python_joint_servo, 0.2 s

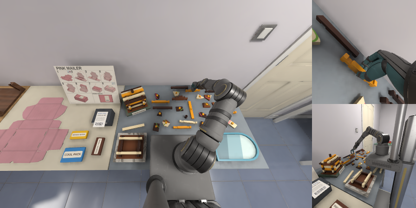R joints 38 62 22 76 5 11 -39, 610 -172 22, 0 0 -100, 100 3 0, 10, tips 13 27 104, 18 49 106, 4 50 105. Torso joints 587. Base. Head 0 58. Camera 9 158 745, 53 0 -85, 0 -100 0
arm.servo_j([0.659, 1.087, 0.382, 1.334, 0.080, 0.195, -0.676])
arm.gripper.move(0.010)
arm.move_thumb(0.013, 0.027, 0.104)
arm.move_index(0.018, 0.049, 0.106)
arm.move_middle(0.004, 0.050, 0.105)
torso.move(0.587)
base.move(0.000, 0.000, 0.000)
head.move(0.000, 1.014)

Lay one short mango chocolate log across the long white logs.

arm.servo_j([0.658, 1.028, 0.378, 1.360, 0.086, 0.222, -0.659])
arm.gripper.move(0.000)
arm.move_thumb(0.014, 0.036, 0.102)
arm.move_index(0.018, 0.044, 0.104)
arm.move_middle(0.004, 0.047, 0.104)
